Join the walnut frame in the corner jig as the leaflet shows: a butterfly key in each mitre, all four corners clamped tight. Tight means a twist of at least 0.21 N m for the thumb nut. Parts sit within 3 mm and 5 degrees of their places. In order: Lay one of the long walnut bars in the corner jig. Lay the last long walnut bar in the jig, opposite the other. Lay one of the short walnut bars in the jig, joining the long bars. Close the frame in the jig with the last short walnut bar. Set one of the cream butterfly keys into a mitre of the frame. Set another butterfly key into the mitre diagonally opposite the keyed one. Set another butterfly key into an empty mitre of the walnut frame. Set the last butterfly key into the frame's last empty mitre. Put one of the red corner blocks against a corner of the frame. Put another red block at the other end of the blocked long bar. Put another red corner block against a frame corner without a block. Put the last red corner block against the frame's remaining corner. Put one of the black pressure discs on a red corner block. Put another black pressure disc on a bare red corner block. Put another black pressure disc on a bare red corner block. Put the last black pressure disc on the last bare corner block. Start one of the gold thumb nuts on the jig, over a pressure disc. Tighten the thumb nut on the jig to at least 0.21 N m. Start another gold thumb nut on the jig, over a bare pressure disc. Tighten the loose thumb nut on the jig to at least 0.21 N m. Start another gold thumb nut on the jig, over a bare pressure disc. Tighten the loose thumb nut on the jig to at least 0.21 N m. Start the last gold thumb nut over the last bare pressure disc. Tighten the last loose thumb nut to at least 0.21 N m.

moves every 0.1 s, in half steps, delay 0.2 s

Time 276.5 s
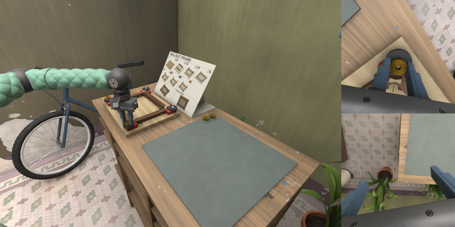C533 R581514312500600500423500564110e577513198 L447617408500600500404500526027e323568431

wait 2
L498498499500502500500
L498498499500504500500
L498498499500506500500
hold
L498498499500506500500
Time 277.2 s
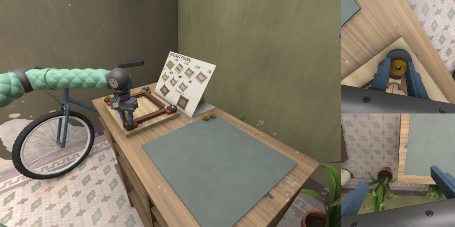C533 R581514312500600500423500564110e577513198 L447617408500600500404500526027e323569431

hold
hold
L498498501500504500514
L498498501500504500510
